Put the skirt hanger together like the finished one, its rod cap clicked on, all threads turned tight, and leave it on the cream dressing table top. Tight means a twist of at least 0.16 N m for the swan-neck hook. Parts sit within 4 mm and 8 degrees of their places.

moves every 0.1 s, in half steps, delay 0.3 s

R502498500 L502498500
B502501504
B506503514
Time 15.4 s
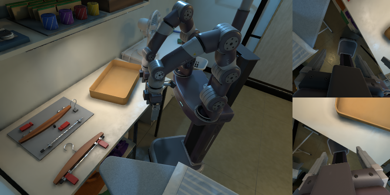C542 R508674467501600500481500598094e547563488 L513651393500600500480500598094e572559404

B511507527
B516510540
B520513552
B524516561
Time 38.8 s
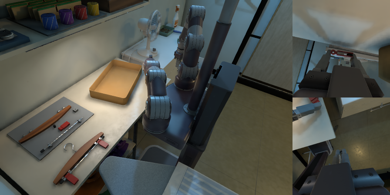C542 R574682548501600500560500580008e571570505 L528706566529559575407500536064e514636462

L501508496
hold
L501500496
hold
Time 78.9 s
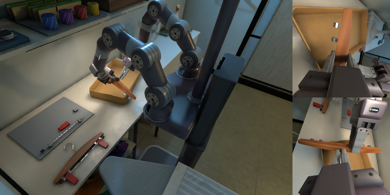C542 R466670483448570451414460532008e516565499 L452675484520574564550436558040e470574423

R502498500506494503540
R504494501526464523540
R506492501548432546518
R506494503558418558500
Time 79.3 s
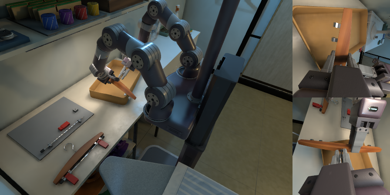C542 R466670483449571451414456526048e517565498 L452675484520574564551436558040e470574423

R504498501560416558500
R502498498562416559500
R500498498562416559500
R500498498560416558500
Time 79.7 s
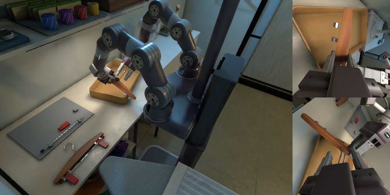C542 R467670483449570451439430463062e518564498 L452675484520574564551436558040e470574423

R502498498560416558500
R502498498561418556500
R500498498562418559500
R499502496560416558500e498506498
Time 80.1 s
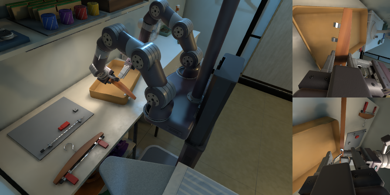C542 R467670483448570451509448415062e519565498 L452675484520574564551436558040e470574423

R497506493557422554500
R499504496536452533500
R500500498512482510500
hold
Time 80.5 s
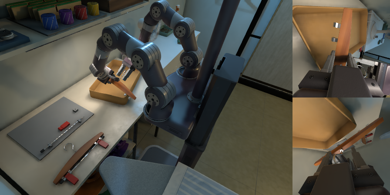C542 R466670483448570451571504429062e520566497 L452675484520574564551436558040e470574423

R502498498500500500500
hold
hold
hold
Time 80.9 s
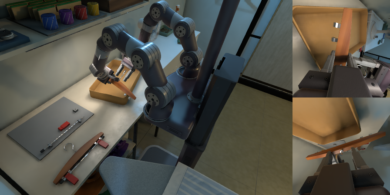C542 R466671483448570451576511436062e520566497 L452675484520574564551436558040e470574423

hold
R500498498500500500460
R500498498500500500460
R502498498500500500460
R502498498500500500474
hold
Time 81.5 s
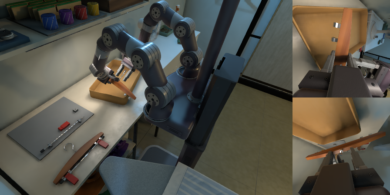C542 R466670483448570451576511436026e519566497 L452675484520574564551436558040e470574423

hold
R502498498488518490500
R502500498464550467500
R500500498448572452500
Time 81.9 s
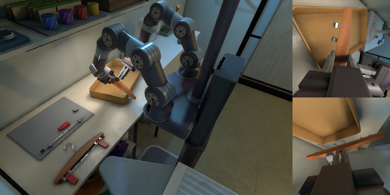C542 R466670482448570451575509434008e520566497 L452675484520574564551436558040e470574423

R500498498443578446500
R500498498443580446500
R502498498443580446500
R502498498450570452500
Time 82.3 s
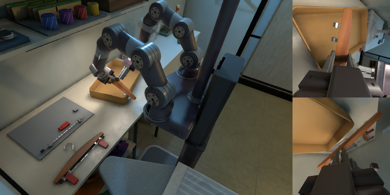C542 R466671482449570451527459413008e518566497 L452675484521574564551436557040e470574423

R500498500466552467500
R500498500481532480500
R502500502494516491500
hold
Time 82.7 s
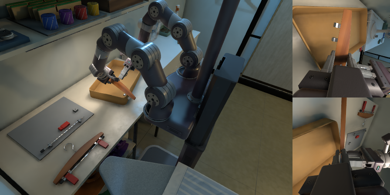C542 R466671482449570450477433429008e517566498 L452675484521574564551436557040e470574423

hold
hold
R500498500495512493500
R500498500488520488500
R502500502493516493500
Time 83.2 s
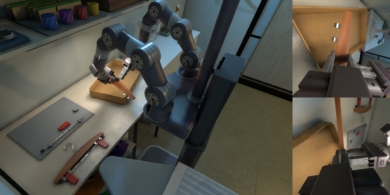C542 R466671482449570450471431433008e517566498 L452675484521574564551436557040e470574423

hold
R502500502502504498500
hold
hold
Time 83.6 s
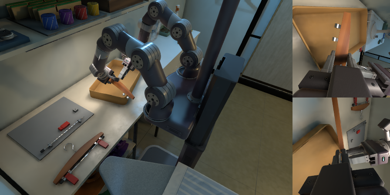C542 R466670482449570450462429441008e517566498 L452676484521574564551436557040e470574424

R502500502502504498536
hold
hold
hold
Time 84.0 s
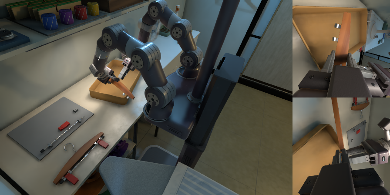C542 R466670482449570450461429441008e517565498 L452676484521574564551436557040e470574423

R504496501
R513484508
R525468521502498502500
R540452536504494503500
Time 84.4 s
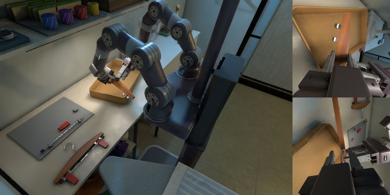C542 R466670483449571451460430441044e517565498 L452675484520574564551436558040e470574423

R550446548509484506500
R551462552522466514500
R549482554533448520500
R546502556536438523500
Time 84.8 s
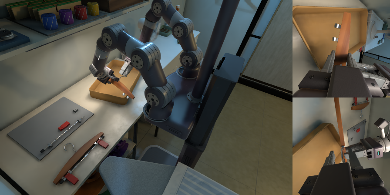C542 R474661490449571451465431436044e526558500 L452675484521574564551436558040e470574423

R545514555536436523500
R545524555534436523500
R543528555534436523500
R542528557534434523500
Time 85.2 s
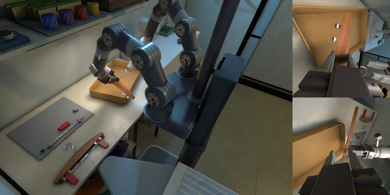C542 R483660501456575450502445416044e532558506 L452675484520574564551436558040e470574423

R544528557535432521500 L506498499496498497500
R542530557533434520500 L531498506482486486500
R542530557533432520500 L561498513466472475500
R542530559531432518500 L582498520456460473500
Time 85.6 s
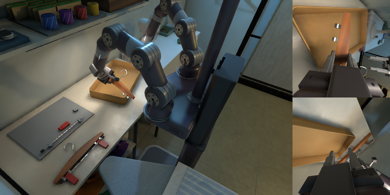C542 R493667515468581451556475421044e534562513 L452675484521574564550436559040e470574424

R542530559532432516500 L593498526454450475500
R542530559532430516500 L598498529458442476500
R542530559532430516500 L602500530462438476500
R540528558530430514500 L604504530464436477500
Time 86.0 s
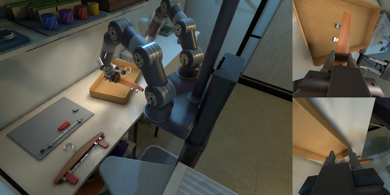C542 R501674527478588457589500455044e535566518 L468675489519587545518452586040e481567432

R540528558528430511500 L604508530464436477500
R538528556529430510500 L601514527463436481500
R538526556527430507500 L593518526460438486500
R538526556528430505500 L587522523458440496500
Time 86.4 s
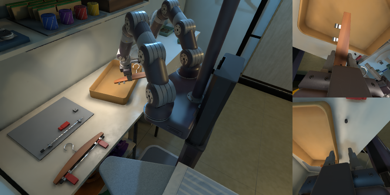C542 R509679539486593466599515500044e537571523 L488676495516594530475475593040e496565443

R536528558528428505500 L582526520456438506500
R536532556526426503500 L574532520462438517500
R535536553526428501500 L563540522469446523500
R528548544525430499500 L543560522483466517500
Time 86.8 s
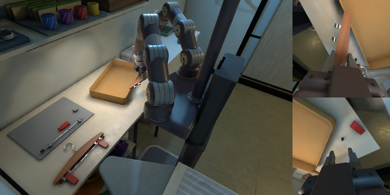C542 R517686552494598480584515552044e539574526 L508681501513599506434504575040e509573453

R522560533521438498500 L520580522495486507500
R511566518513460498500 L501576516502496500500
R503564505506484499500 L490560510
R500540500 L491532502
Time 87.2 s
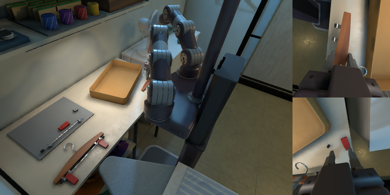C542 R524695562499600495547504588044e540581530 L520693506501599488413507549040e519591462

R500512498
hold
hold
L498498498
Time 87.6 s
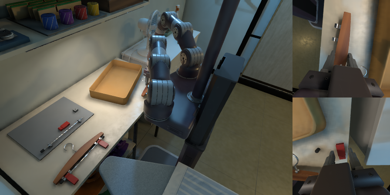C542 R525706564500600499536501593044e539588532 L519704509501599489413506548040e518599464

hold
hold
L498498498
hold
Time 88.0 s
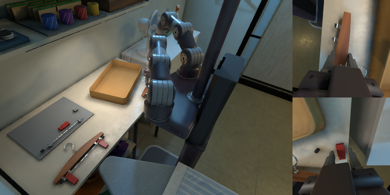C542 R525706564500600499536501593044e539588532 L519704509501599489413506548040e518599464

hold
hold
R501510496500502500500 L496510501497498504500
R501520496 L491522502495496505500
R501520496502502500500 L493524503497498504500
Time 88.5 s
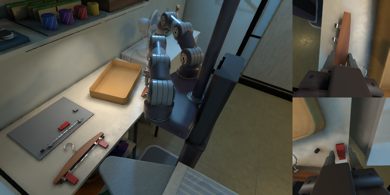C542 R525706564500600499536500593044e539588532 L518704509501599489413506548040e518599464

R501516496 L496520501500500502500
R501510496 L500514498
R500508498 L501510496
Re498504510 L500504498e500506498
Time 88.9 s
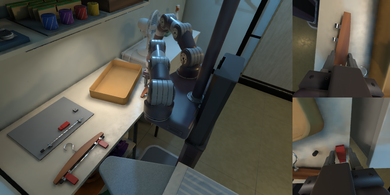C542 R525711564500600500537500593044e538592533 L517710509499599486412506547040e518606465

hold
hold
hold
R500498498500500500460 L500502498500500500518
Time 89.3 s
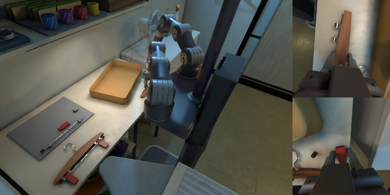C542 R525712564500600500537500593044e538593534 L517710510498599486412505547040e518607465

R500498498500500500460
R500498498500500500468
hold
R501496496 L501494496
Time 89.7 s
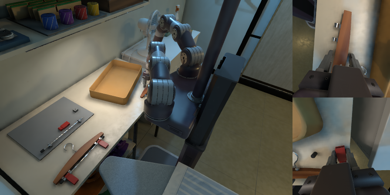C542 R525712564500600500537500593027e538593534 L517711510498599486412505547058e518608465

R501480496 L501478496
R502464498500504500500 L501456496
R505458493500526500500 L499432494
R508460487500552500500 L490416488498502500500
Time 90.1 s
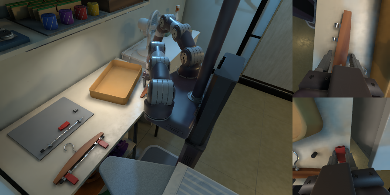C542 R525711564500600500537500593027e538591534 L517709510498599486412505547058e518606465

R514470480500568500500 L464424467500516500500
R519482477500574500500 L435444445500534500500
R521490473500578500500 L415468431500552498500
R524494472500578500500 L408488426502564498500
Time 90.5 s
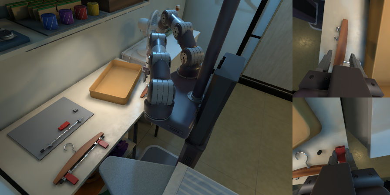C542 R527703562500600500565500576027e539584532 L513694507498599487414505551058e516591462

R523496474500578502500 L407496423502568500500
R523498474500578502500 L407498423500570500500
R524500472500578500500 L409498424500570498500
R524498472500578500500 L409498424500570498500
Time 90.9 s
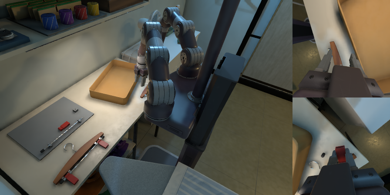C542 R531702556500600500597500526027e542580530 L494690492494599491444504583058e506578455

R522498472500580500500 L407498423502570498500
R522498472500580500500 L407498423500572498500
R524500472500578502500 L407498423500572498500
R524500472500578502500 L409498422500570500500
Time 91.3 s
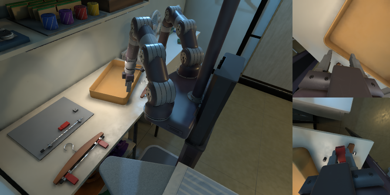C542 R536702551500600500595500467027e544579529 L474690476492600496493503600058e492572446

R523498474500578500500 L409502424500570500500
R523500474500578500500 L408506426498570498500
R521500473500578500500 L409512424498570498500
R522498472500578500500 L408518426498570500500
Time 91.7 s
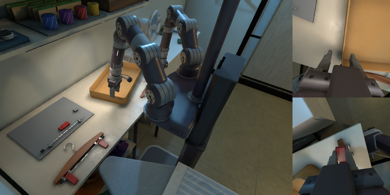C542 R541702545500600500560500420027e547577529 L454690460493600501545502589058e477569436

R524500470500580500500 L409522424498570500500
R526500472500580500500 L409522424498570500500
R525500474500578500500 L409520424496570499500
R523504474500574500500 L409520424496570499500
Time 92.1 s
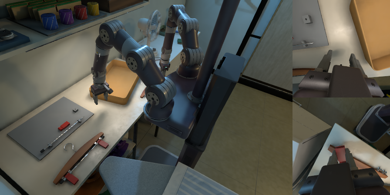C542 R547703539500600500496500400027e549577529 L432694442497600503587501549058e463574424

R519516473500554500500 L407522423498570500500
R516524479500530500500 L407522423498570502500
R510518488500512500500 L409522424496570501500
L414520427496568501500
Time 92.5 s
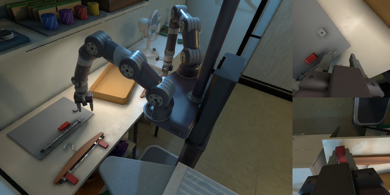C542 R551704535500600500453500411027e553578526 L415698428500600503600500505058e451583412

L426518439498556502500
L444514453497542504500
L468506474497524504500
L490500490
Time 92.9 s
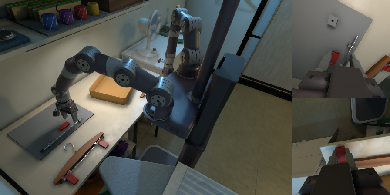C542 R552707533500600500449500414027e554580525 L397703414501600501591499458058e443595402

hold
hold
hold
hold
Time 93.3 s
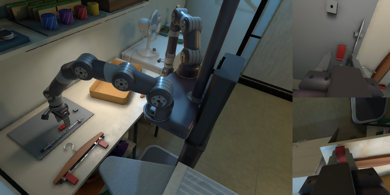C542 R552707533500600500449500414027e554580525 L393704410500600500586500449058e442598400

hold
L504498501
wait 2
L500498498
hold
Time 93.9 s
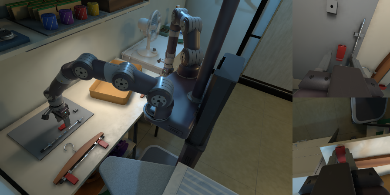C542 R552707533500600500449500414027e554580525 L393704411500600500586500449058e442598401

R498500500500502500500 L500506498500502500486
R491504502500504500500 L500518498500506500500
R491508502502504502500 L500524498
R496510501 L500522500
R500510498 L500516498
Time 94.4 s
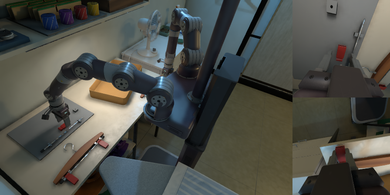C542 R551707533500600500448500415027e553581526 L393705411500600500585500448044e442600401

R502512498 L502510498
R502512500 L502506498
R502510500
R500506498
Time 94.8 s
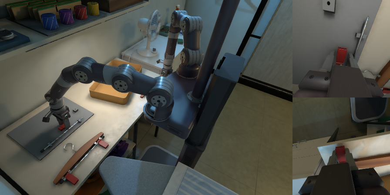C542 R550710534500600500447500415027e553584524 L392710411500600500585500447044e441603401

hold
hold
L500498500502500500460
L500498500502500500460
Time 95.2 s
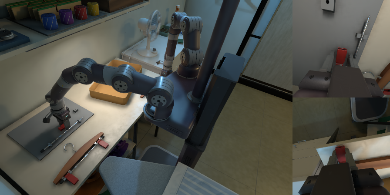C542 R550712534500600500447500415027e553586524 L393710411500600500585500447044e441604401

L502498498500500500471
hold
L502496500
L500482500
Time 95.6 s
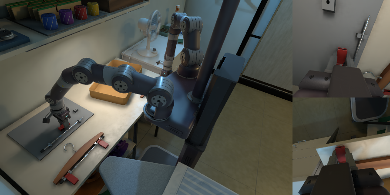C542 R550712534500600500447500415027e553586524 L393710411500600500585500447027e441604400

L506464501
L527452507
L552450518500502500500
L582466530500512498500
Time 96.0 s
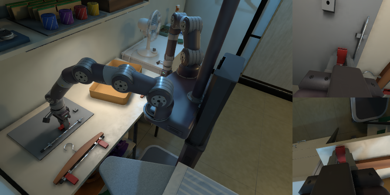C542 R550712534500600500447500415027e553586524 L393707411500600500585500447027e442600401

L605484538500522498500
L614496542500530498500
L616498542500538498500
L618498543500542498500
